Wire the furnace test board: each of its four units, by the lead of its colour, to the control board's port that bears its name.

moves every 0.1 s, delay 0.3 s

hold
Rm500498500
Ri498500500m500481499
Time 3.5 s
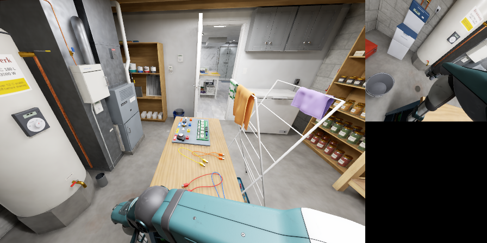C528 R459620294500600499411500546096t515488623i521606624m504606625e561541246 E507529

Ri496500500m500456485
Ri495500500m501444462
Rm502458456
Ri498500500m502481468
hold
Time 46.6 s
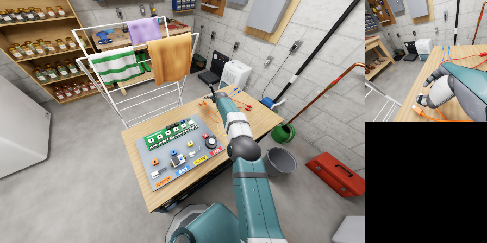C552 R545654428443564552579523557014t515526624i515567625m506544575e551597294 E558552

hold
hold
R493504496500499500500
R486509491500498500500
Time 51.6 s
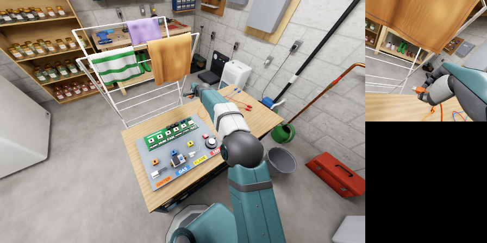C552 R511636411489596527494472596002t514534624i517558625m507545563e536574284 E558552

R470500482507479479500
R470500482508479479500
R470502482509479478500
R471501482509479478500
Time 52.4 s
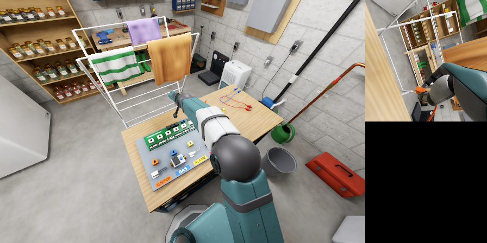C552 R489636398522583552427478565003t514534624i517558625m507545563e528565276 E558552

R482501488507487487500
R488501492505491491500
R494501496502496495500
hold
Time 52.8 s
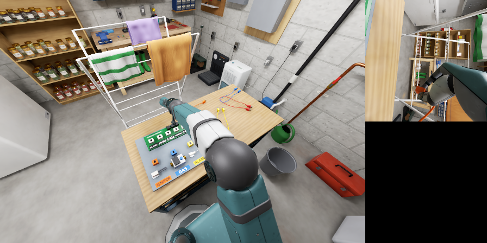C552 R479636392527568569410493542003t514534624i517558625m507545563e524563273 E558552

R499500499500500500500
hold
R500499500
hold
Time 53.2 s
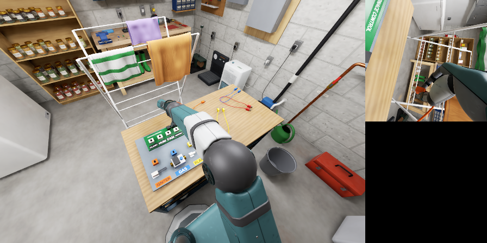C552 R477637391527564572407498537003t514534624i517558625m507545563e522562271 E558552

hold
hold
hold
Rt502506498i500494498
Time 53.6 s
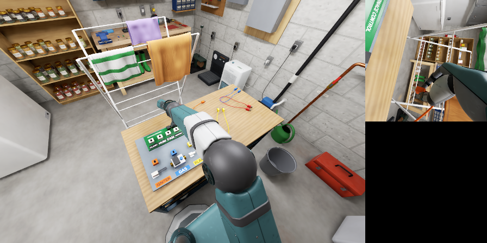C552 R477637390527564572407497537003t514534624i517558625m507545563e522562271 E558552

R505500497
R515500490500502500500
R527499484500503500500
R535499479500504500500t501507498i501493498
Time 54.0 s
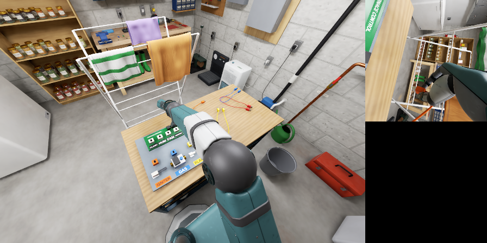C552 R478637390527564572407498537003t515534624i516558624m507545563e523562271 E558552

R536500479500504500500t501509498i501492497
R530500482500504500500t500507499i501493498
R522500488t500506499i501494498m500500499
R512500494
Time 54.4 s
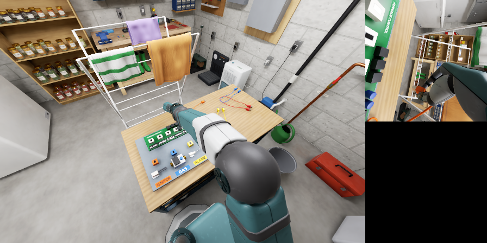C552 R489636383530564571409497541002t515534624i516558625m507545563e527556267 E558552

hold
Rm500500501
hold
R501500500
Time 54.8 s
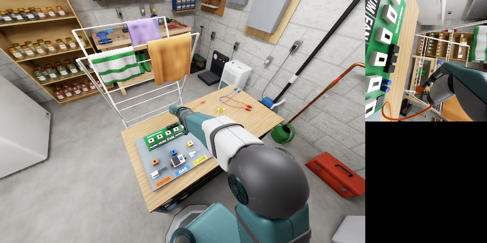C552 R496636379532563570410497543002t515534625i516558625m507545563e530551263 E558552

hold
R501500500
R501500500500500500500
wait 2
B501500500
B507500500
B516500499
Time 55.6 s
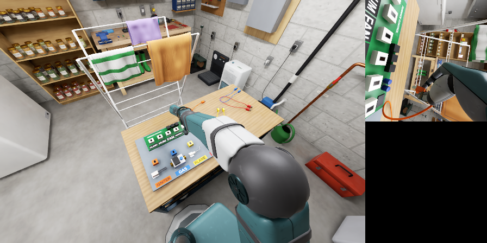C552 R496637379532564570410497544002t515534625i516558625m507545564e531551263 E558552

B526500499
B536500499
B544500498
B551500498
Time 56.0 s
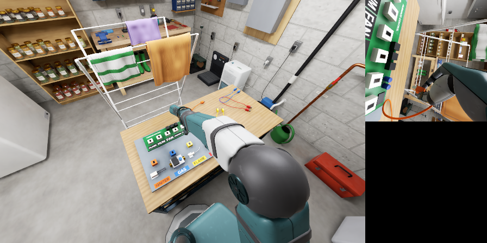C552 R497636379532563570410497544002t515534625i516558625m507545564e531551263 E558552

B558500498
B563500498
B567500497
B570500497
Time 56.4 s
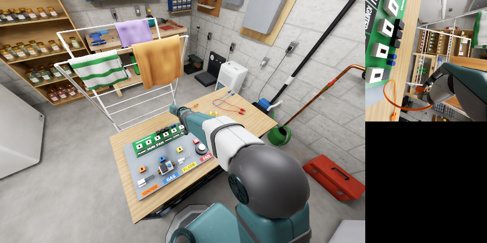C552 R497637379532563570410497544002t515534625i516558625m507545564e531551263 E558552

B572500497
B571500497
B570500498
B567500498
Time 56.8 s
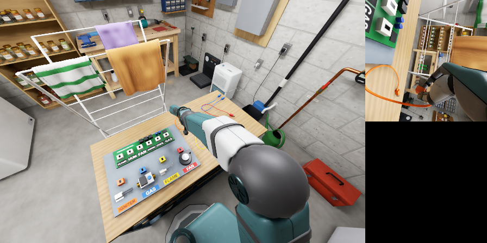C552 R497637379532563570410497544002t515534625i516558625m507545564e534551265 E558552

B562500498
B556500498
B550500498
B543500498
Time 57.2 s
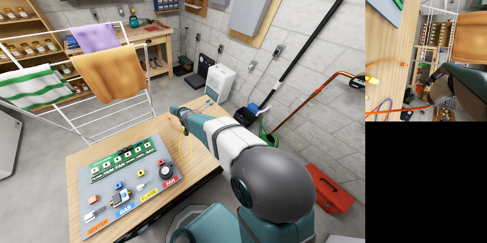C552 R497636377532564570410497544002t515534625i516558625m507545564e532550259 E558552

B534500498
Rt499506498 B525500499
Rt501508498i501495499 B515500500
hold
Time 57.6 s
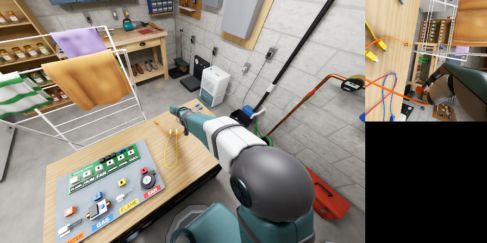C552 R496636379532563571410497544002t515534625i516558625m507545564e531551264 E558552

B501500507
B500500519
B500500532
R500499499 B500500543
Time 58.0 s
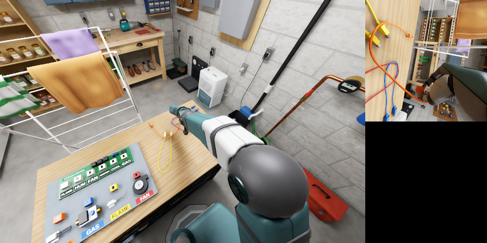C552 R496636379532564570410497544002t515535624i516559625m507545564e530551263 E558552

B500500554
R499500500 B500500563
B500500569
B500500574
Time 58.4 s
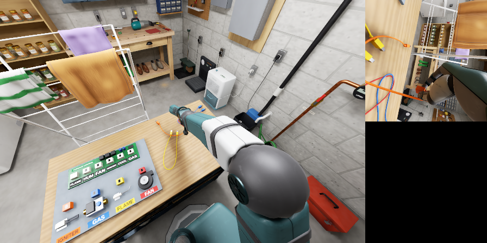C552 R496636379532564570410497543002t515535624i516559625m507545564e529551263 E558552

B500500578
R499500499 B500500580
B500500580
B500500577
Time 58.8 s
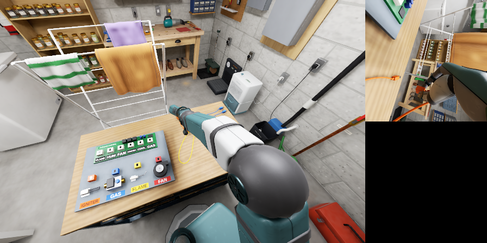C552 R496637379532564570410497543002t515535624i516559625m507545564e530551263 E558552

B500500572
B500500566
R501499500 B500500558
B500500549
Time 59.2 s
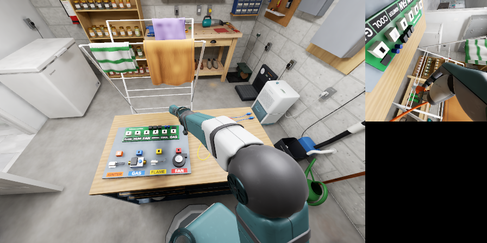C552 R496637379532564570410497543002t515535624i516559625m507545564e529551263 E558552

B500500537
B500500525
R501500500 B500500513
R502500500
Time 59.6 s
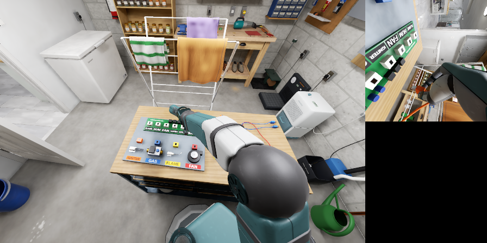C552 R496637379532564570410497543002t515535624i516559625m507545564e531551263 E558552

hold
hold
hold
R501512485500499500500
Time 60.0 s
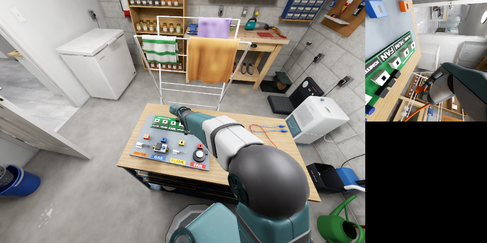C552 R497637379532563570410497544002t515535624i516559625m507545564e531551263 E558552

R501525472501498500500
R501531473501498499500
R500531483t501508497i501491497
R500522493t501507498i501493498m500500499
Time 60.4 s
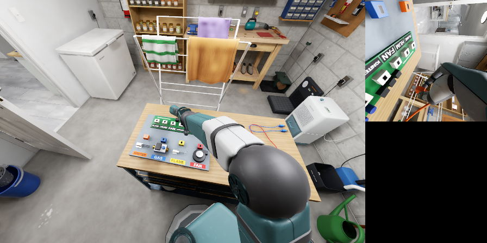C552 R497640375532563570410497543002t515535624i516559625m507545564e530550262 E558552

hold
R501500499500500500500
Rm500500501
hold
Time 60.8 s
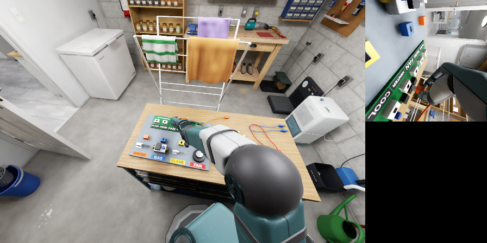C552 R497650369531563571409498541001t515536624i516559625m507545563e529552263 E558552

R500499500
R500490503502499499500
R501477508506498497500
R504470510508497495500
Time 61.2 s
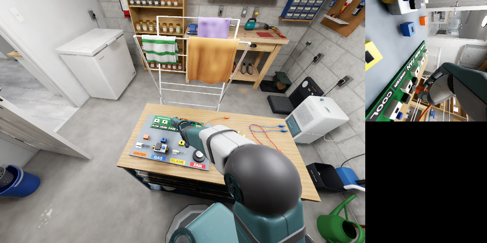C552 R497651369531563571409498541001t515536624i516559625m507545564e529552264 E558552

R504470510508497494500
R503478507506498496500
R501490503
hold
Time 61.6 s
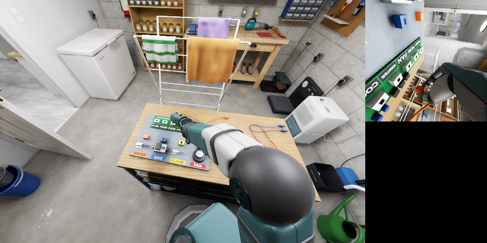C552 R498641372532555577408499538001t515536624i516559625m507545564e530550261 E558552

R500500500501500500500
hold
hold
hold
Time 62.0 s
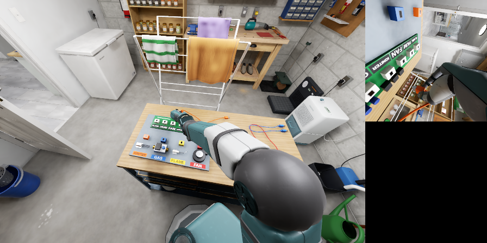C552 R498637374532551580407500537001t515536624i516559625m507545564e531549260 E558552

hold
hold
R499500499
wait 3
B500500497
B500500489
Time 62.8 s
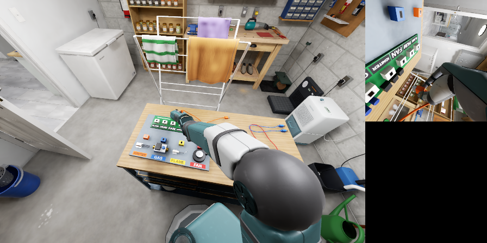C552 R498637374532551580407500537001t515536624i516559625m507545564e531549260 E558552

B500500476
R501500500 B500500462
B500500451
R501500500 B500500442
R501499500 B500500434
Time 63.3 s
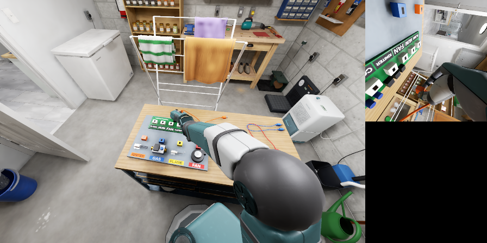C552 R498637374532551580407500537001t515536624i516559625m507545564e531549260 E558552

B500500428
R501500500 B500500423
B500500421
B500500420
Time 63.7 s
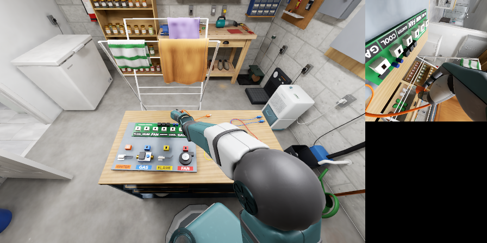C552 R498637374532551580407500537001t515536624i516559625m507545564e533549260 E558552

B500500421
B500500425
B500500431
R500499500 B500500439
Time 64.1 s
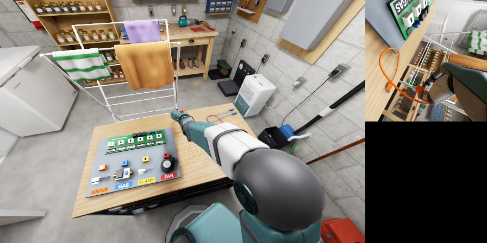C552 R498637374532551580407500537001t515536624i516559625m507545564e531549260 E558552

B500500448
B500500458
B500500469
R499500499 B500500481
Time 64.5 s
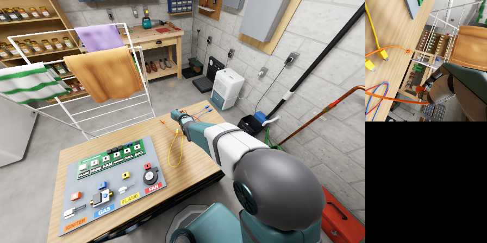C552 R498637374532551580407500537001t515536624i516559625m507545564e531549260 E558552

B502500493
R499500500 B511500500
B525500502
R502500501 B539500501
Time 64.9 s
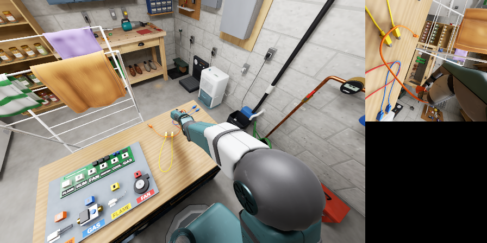C552 R498637374532551580407500537001t515536624i516559625m507545564e531549260 E558552

B551500501
B557500501
B559500501
B556500500
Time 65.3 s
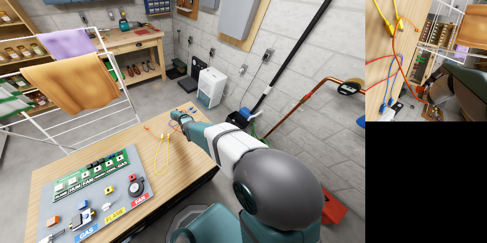C552 R498637374532551580407500537001t515536624i516559625m507545564e531549260 E558552

B548500500
B535500500
B520500501
B508500503
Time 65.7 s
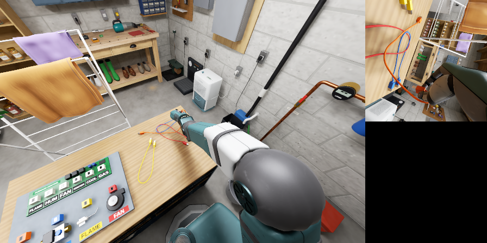C552 R498637374532551580407500537001t515536624i516559625m507545564e533549261 E558552

B501500510
B498500522
R505498497 B499500535
R502500498500500500500 B500500546
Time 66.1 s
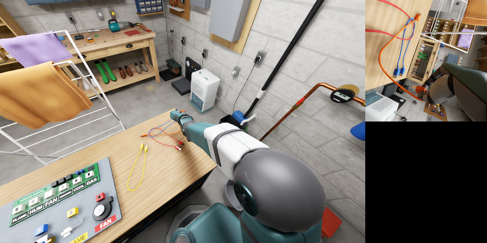C552 R498637372532551580407500537001t515536624i516559625m507545564e532548257 E558552

B500500556
R501500499 B500500564
B500500571
R501500499 B500500576
